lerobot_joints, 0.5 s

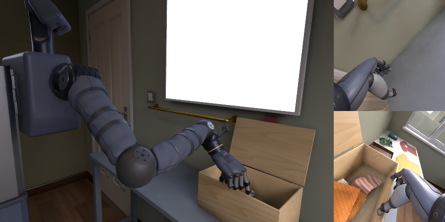R joints -9 54 13 101 16 -96 102, 394 -615 148, 17 -4 -98, -21 -98 0, 67, tips 16 -10 124, 15 101 125, 6 43 74, -10 40 66, -22 39 59. L joints 76 57 -100 99 53 -34 38, 581 241 149, 6 -2 -100, -92 39 -6, 52, tips 14 -14 124, 21 -80 126, 4 -80 126, -12 -81 121, -28 -83 109. Torso joints 799. Camera -224 -815 506, 77 62 -15, 63 -77 1
{"right_j1.pos": -9.4, "right_j2.pos": 53.8, "right_j3.pos": 13.0, "right_j4.pos": 101.2, "right_j5.pos": 16.4, "right_j6.pos": -96.3, "right_j7.pos": 102.3, "right_grip.pos": 69, "right_thumb_x.pos": 15.8, "right_thumb_y.pos": -9.5, "right_thumb_z.pos": 123.9, "right_index_x.pos": 15.1, "right_index_y.pos": 100.9, "right_index_z.pos": 125.3, "right_middle_x.pos": 6.4, "right_middle_y.pos": 43.3, "right_middle_z.pos": 73.8, "right_ring_x.pos": -9.9, "right_ring_y.pos": 40.2, "right_ring_z.pos": 66.0, "right_little_x.pos": -21.6, "right_little_y.pos": 39.4, "right_little_z.pos": 59.4, "left_j1.pos": 75.8, "left_j2.pos": 56.9, "left_j3.pos": -99.7, "left_j4.pos": 99.1, "left_j5.pos": 52.7, "left_j6.pos": -34.2, "left_j7.pos": 38.4, "left_grip.pos": 54, "left_thumb_x.pos": 14.5, "left_thumb_y.pos": -13.7, "left_thumb_z.pos": 124.3, "left_index_x.pos": 21.0, "left_index_y.pos": -80.0, "left_index_z.pos": 125.5, "left_middle_x.pos": 3.8, "left_middle_y.pos": -80.4, "left_middle_z.pos": 125.7, "left_ring_x.pos": -12.5, "left_ring_y.pos": -80.6, "left_ring_z.pos": 121.4, "left_little_x.pos": -27.9, "left_little_y.pos": -82.7, "left_little_z.pos": 109.3, "t1.pos": 798.5}

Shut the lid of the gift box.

{"right_j1.pos": -13.1, "right_j2.pos": 54.0, "right_j3.pos": 15.4, "right_j4.pos": 103.3, "right_j5.pos": 17.1, "right_j6.pos": -96.4, "right_j7.pos": 103.1, "right_grip.pos": 67, "right_thumb_x.pos": 13.6, "right_thumb_y.pos": -7.5, "right_thumb_z.pos": 124.8, "right_index_x.pos": 13.1, "right_index_y.pos": 101.8, "right_index_z.pos": 125.1, "right_middle_x.pos": 6.4, "right_middle_y.pos": 43.3, "right_middle_z.pos": 73.9, "right_ring_x.pos": -9.9, "right_ring_y.pos": 40.2, "right_ring_z.pos": 66.0, "right_little_x.pos": -21.4, "right_little_y.pos": 39.4, "right_little_z.pos": 59.5, "left_j1.pos": 75.7, "left_j2.pos": 57.0, "left_j3.pos": -99.7, "left_j4.pos": 99.2, "left_j5.pos": 52.6, "left_j6.pos": -34.2, "left_j7.pos": 38.5, "left_grip.pos": 54, "left_thumb_x.pos": 14.6, "left_thumb_y.pos": -13.9, "left_thumb_z.pos": 124.3, "left_index_x.pos": 21.0, "left_index_y.pos": -80.2, "left_index_z.pos": 125.5, "left_middle_x.pos": 3.8, "left_middle_y.pos": -80.1, "left_middle_z.pos": 125.7, "left_ring_x.pos": -12.5, "left_ring_y.pos": -80.8, "left_ring_z.pos": 121.5, "left_little_x.pos": -27.8, "left_little_y.pos": -82.8, "left_little_z.pos": 109.3, "t1.pos": 798.9}
